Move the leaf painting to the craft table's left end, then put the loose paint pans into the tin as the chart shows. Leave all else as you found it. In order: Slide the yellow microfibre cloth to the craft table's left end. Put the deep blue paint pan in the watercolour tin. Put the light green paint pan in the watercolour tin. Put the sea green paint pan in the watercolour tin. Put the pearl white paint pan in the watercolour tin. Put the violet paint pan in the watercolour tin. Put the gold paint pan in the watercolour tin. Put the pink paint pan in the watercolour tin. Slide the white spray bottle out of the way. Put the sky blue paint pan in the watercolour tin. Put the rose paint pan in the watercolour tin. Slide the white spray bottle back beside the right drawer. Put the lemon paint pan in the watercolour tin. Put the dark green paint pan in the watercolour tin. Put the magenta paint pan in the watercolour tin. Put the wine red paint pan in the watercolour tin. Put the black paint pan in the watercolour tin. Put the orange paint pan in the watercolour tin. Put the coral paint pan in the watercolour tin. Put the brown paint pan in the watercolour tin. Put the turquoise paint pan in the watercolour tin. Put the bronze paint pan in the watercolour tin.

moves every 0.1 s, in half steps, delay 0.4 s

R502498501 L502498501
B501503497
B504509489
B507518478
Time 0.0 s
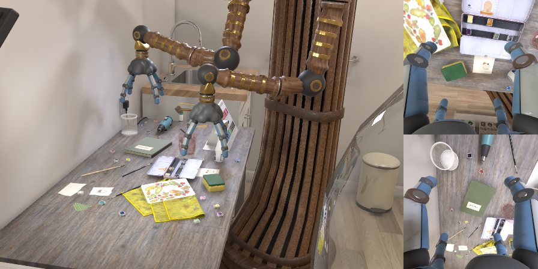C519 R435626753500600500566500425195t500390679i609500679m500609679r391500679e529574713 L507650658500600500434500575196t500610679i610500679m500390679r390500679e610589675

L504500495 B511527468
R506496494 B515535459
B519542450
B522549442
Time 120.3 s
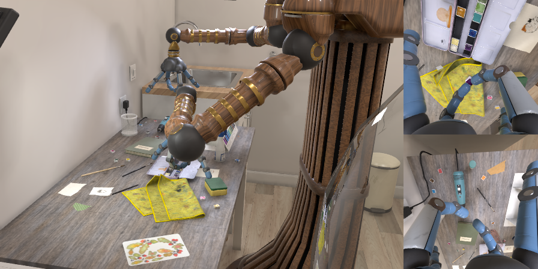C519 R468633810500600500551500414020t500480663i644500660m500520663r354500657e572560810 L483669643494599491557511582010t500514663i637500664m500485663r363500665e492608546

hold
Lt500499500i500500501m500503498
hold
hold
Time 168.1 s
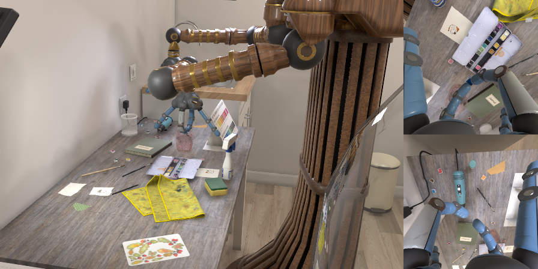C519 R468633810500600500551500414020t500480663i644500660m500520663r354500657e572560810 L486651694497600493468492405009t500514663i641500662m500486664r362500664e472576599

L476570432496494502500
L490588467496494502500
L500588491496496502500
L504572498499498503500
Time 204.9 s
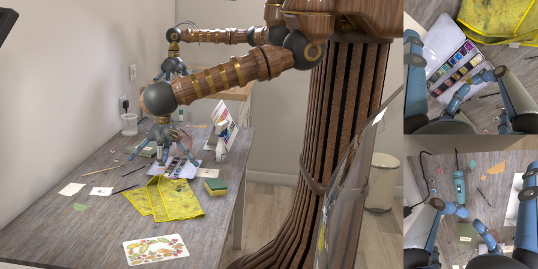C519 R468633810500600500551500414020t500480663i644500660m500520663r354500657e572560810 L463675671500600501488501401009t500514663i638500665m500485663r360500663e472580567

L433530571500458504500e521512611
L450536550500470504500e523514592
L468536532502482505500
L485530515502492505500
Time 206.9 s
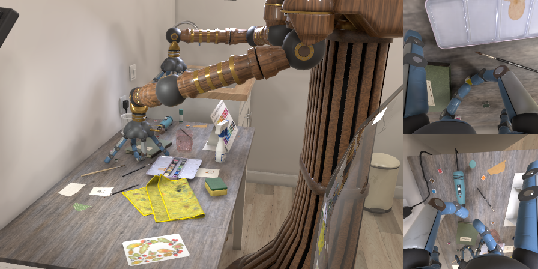C519 R468633810500600500551500414020t500480663i644500660m500520663r354500657e573560810 L435684701497600498545500411010t500514663i636500666m499485663r360500663e477584609

L504494498i504500496m501499500
L504484498
L501474497500498500500i502500498r495500496
L501466497500492500500
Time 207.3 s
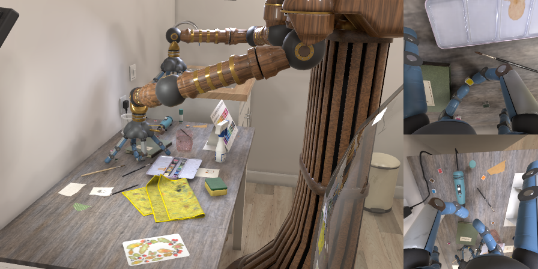C519 R468633810500600500551500414020t500480663i644500660m500520663r354500657e573560810 L435684701497600498545500411020t500519663i642500661m499480663r360500663e477584609

L501460497500486500500i501500499r498500498
L501458497500484500500e493478503
L504460498500486500500
L504476498
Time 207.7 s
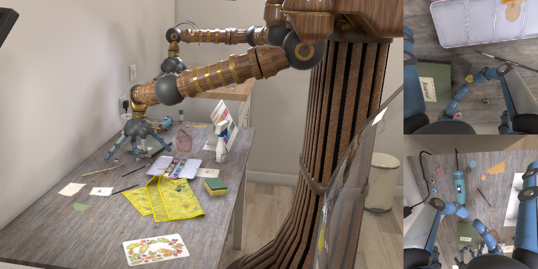C519 R468633810500600500551500414020t500480663i644500660m500520663r354500657e573560810 L435682701497600498546500411021t500520663i645500658m500480663r356500660e477583608

L501492497500498500500
hold
L502498499
hold
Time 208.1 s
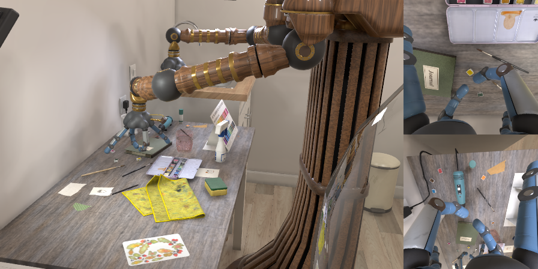C519 R468633810500600500551500414020t500480663i644500660m500520663r354500657e573560810 L435673701497600498555500417021t500520663i646500657m500480663r354500658e475579606

hold
hold
L502514499499502503500
L503532501
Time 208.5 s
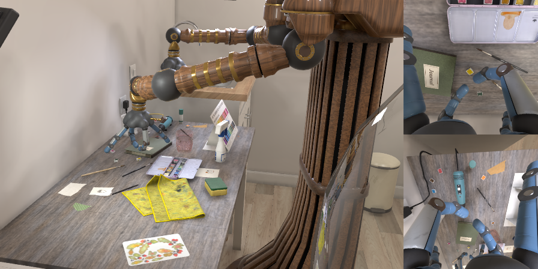C519 R468633810500600500551500414020t500480663i644500660m500520663r354500657e573560810 L435673701497600498556500417021t500520663i646500657m500480663r354500658e474579606

L503542501499504503500
L502540499497504503500
L504534498
L502522499
L501510497
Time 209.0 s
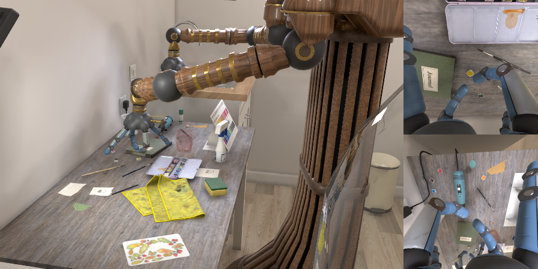C519 R468633810500600500551500414020t500480663i644500660m500520663r354500657e573560810 L435675701496600498555500416021t500520663i646500657m500480663r354500658e476580608

hold
hold
hold
Lt500495500m500505500
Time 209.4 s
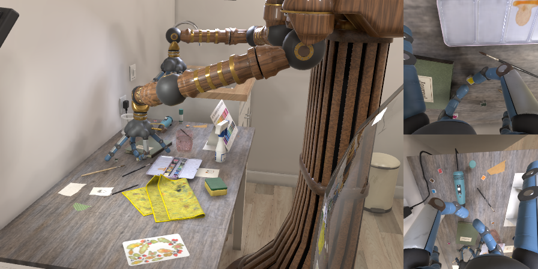C519 R468633810500600500551500414020t500480663i644500660m500520663r354500657e573560810 L435684701495600496553499415021t500520663i646500657m500480663r354500658e478584611

hold
Lt500495500m500505500
Lt500495500m500506499
Lt500495500m500506499
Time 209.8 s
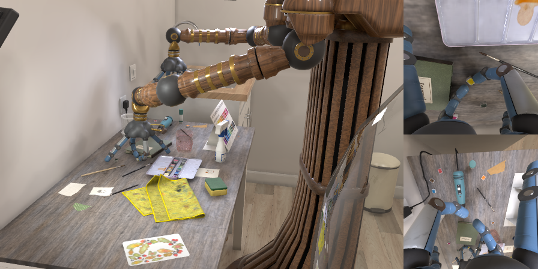C519 R468633810500600500551500414020t500480663i644500660m500520663r354500657e573560810 L435684701495600496553500415021t500520663i646500657m500480663r354500658e478584611

Lt500499500m500501500
Lt500499498i497500503m500503497r503500502
Li496500504r505500504
Li495500505r506500505
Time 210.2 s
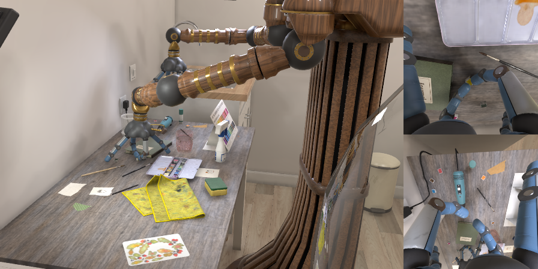C519 R468633810500600500551500414020t500480663i644500660m500520663r354500657e573560810 L435684701495600496553500415009t500514663i646500657m500485663r354500658e478584611

Li494500505m500502498r505500504
Li497500502r504500503
hold
Li498500502m500502499
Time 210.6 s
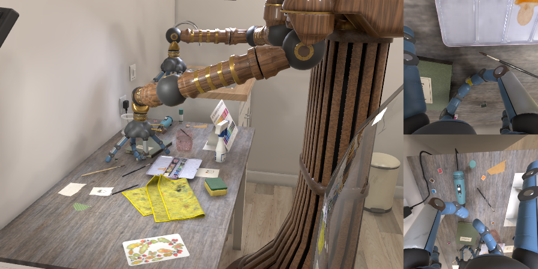C519 R468633810500600500551500414020t500480663i644500660m500520663r354500657e573560810 L435684701495600496553500416009t500514663i643500660m500486663r358500661e478584611

L501492497
L501482497e497486503
L510466489503504501500i501500499r501500501
L524450474503514501500
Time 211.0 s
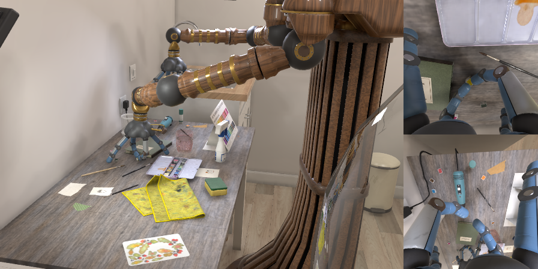C519 R468633810500600500551500414020t500480663i644500660m500520663r354500657e573560810 L435684701495600496553500415009t500514663i640500663m500485663r362500664e478584611

L541450454504526500500
L557462436506538499500e480492400
L566474423507546497500e487494390
L576486414508556494500e496500382
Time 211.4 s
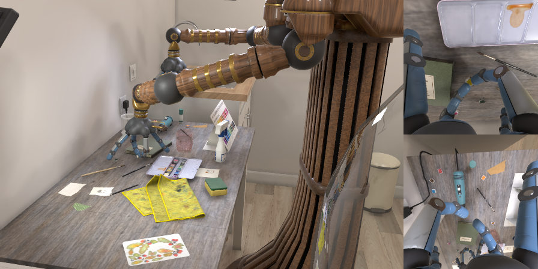C519 R468633810500600500551500414020t500480663i644500660m500520663r354500657e573560810 L436681701494600497552500415009t500514663i638500664m500485663r363500664e476582608

L582498409510560493500e504504380
L579514413508554494500
L571526423506546493500
L556532443504532494500
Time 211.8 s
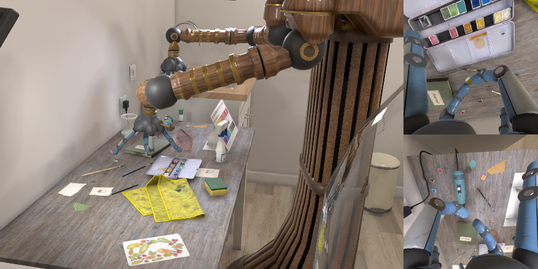C519 R468632810500600500551500414020t500480663i644500660m500520663r354500657e573560810 L449672686494600505523506403009t500514663i637500665m500485663r363500665e471580585

L536528462502518495500
L518518481501508497500
L506506493499502498500
hold
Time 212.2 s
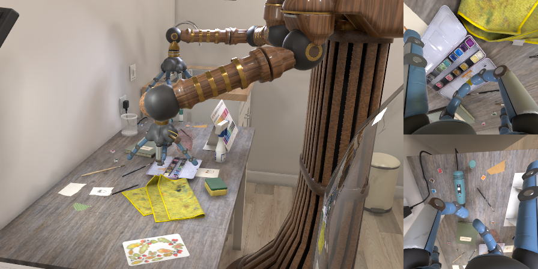C519 R468632810500600500551500414020t500480663i644500660m500520663r354500657e573560810 L465676668500599512485512402009t500514663i637500665m500485663r363500665e474582560

hold
hold
hold
hold
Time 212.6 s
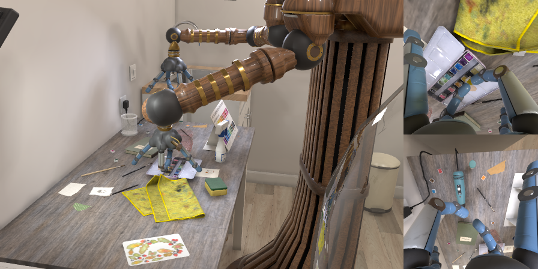C519 R468633810500600500551500414020t500480663i644500660m500520663r354500657e572560810 L469679665503599512479512403009t500514663i637500665m500485663r363500665e476584555

L508502503471502504500e491512569
L515506504446502506500e492530626
L516510506460500504500e498528599
L507510501484500503500e502514543
L502506495
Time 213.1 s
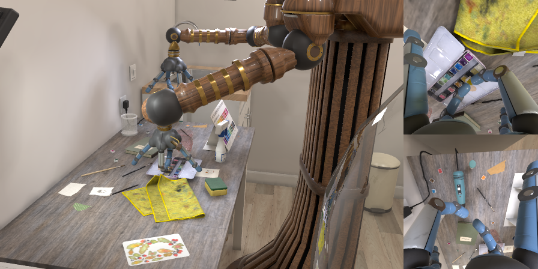C519 R468633810500600500551500414020t500480663i644500660m500520663r354500657e572560810 L469679665503599512480512403009t500514663i637500665m500485663r363500665e476584555

L503504497
L499504498
L496502502
L496500502
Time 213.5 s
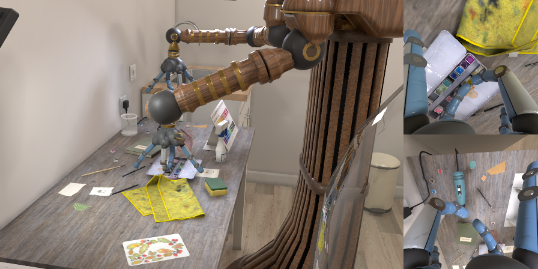C519 R468633810500600500551500414020t500480663i644500660m500520663r354500657e572560810 L470681665500599486479486403009t500514663i637500665m500485663r363500665e475589572

hold
hold
L501500497503500501500
L501502497507500501500
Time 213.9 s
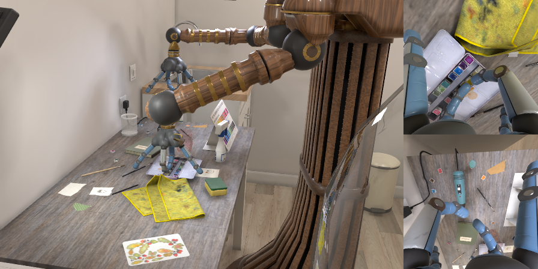C519 R468633810500600500551500414020t500480663i644500660m500520663r354500657e572560810 L470682665500599486479486403009t500514663i637500665m500485663r363500665e475589573

L502502495512500501500
L503500492515500500500
L503498492517500499500
L504498494511500500500
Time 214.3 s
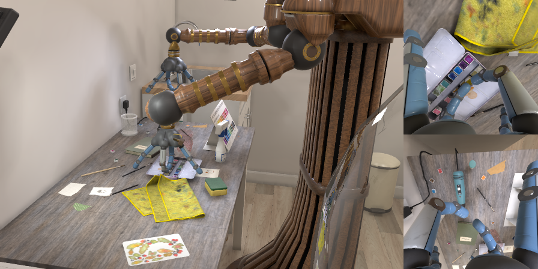C519 R468633810500600500551500414020t500480663i644500660m500520663r354500657e572560810 L469682665499599487479487403009t500514663i637500665m500485663r363500665e475589573

hold
hold
hold
Rt500497500m500503500 Li503500498m500501499
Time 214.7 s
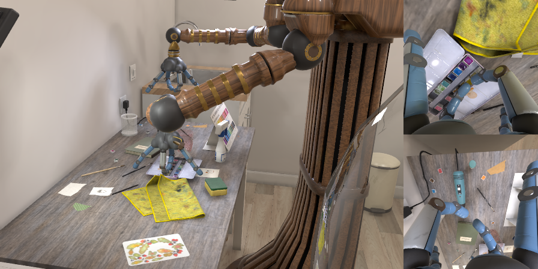C519 R468633810500600500551500414020t500480663i644500660m500520663r354500657e572560810 L470682664500600497479497402009t500514663i637500665m500485663r363500665e477592564

Rt500495500m500505500 Lt500499500i501500499m500501500
Rt500496500 L501498497t500501500i499500500m500499500
Lt500502500i499500501
Lt500503500m500497500
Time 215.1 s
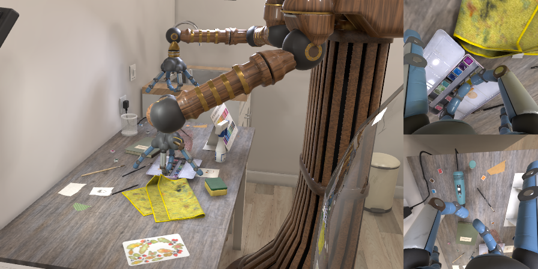C519 R468633810500600500551500414021t500480663i644500660m500520663r354500657e572560810 L470683664500600498479498402009t500514663i637500665m500485663r363500665e478592563

Lt500505500i504500497m500495500r496500497
Li506500495r493500495
Li506500495r493500494
Li505500495r495500496
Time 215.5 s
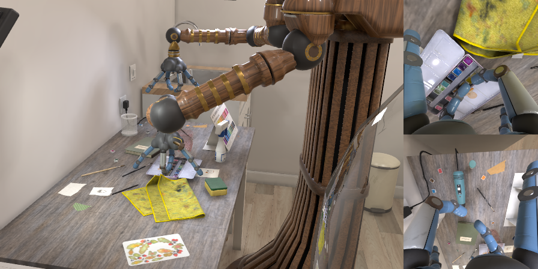C519 R468633810500600500551500414030t500475663i644500660m500525663r354500657e572560810 L470682664500600498479498402011t500515663i638500665m500485663r363500665e478592563

Li503500497
R499498494 L502496499i503500497r498500498
R488498468500508500500 L502486499
R473496438500516500500 L501474497
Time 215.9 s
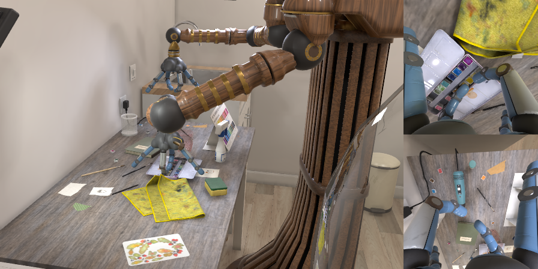C519 R468633810500600500551500414030t500475663i644500660m500525663r354500657e572560810 L470682664500600498479498402020t500520663i643500660m500480663r357500660e477592563

R456496410500524500500e443508490 L501452497i505500496r496500496e490476498
R448498392500532500500e428508486 L501428497r495500496e485464496
R447498385500538500500e421514480 L501404497i503500497e481454495
R447498384500542500500e417518475 L501386497r497500497e479446496
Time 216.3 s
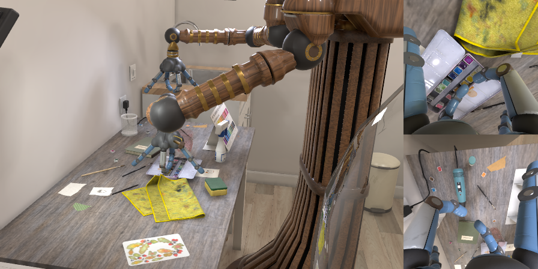C519 R466633806500600500547500412030t500475663i644500660m500525663r354500657e571560810 L470681664499600498479498402020t500520663i642500661m500480663r357500660e477592563

R446498386500548500500e413516471 L500376496r500500499e480442494
R445498384500550500500e410516465 L497376488e482440488
R447496384500552500500e410518459 L485388465501500497500e489444470
R446496382500556500500e410518454 L471406439r499500500e500452445
